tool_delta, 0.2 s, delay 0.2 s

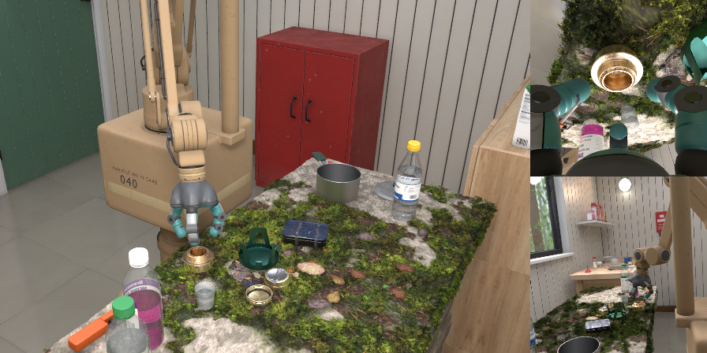R -139 663 1046, 7 96 -27, 86 -20 -47, 64, tips 0 -43 120, 36 21 120, -37 21 120. Camera 1550, 1 45 89, 100 -2 0

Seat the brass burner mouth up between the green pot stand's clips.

R502500527517517500501t500500500i500500500m500500500
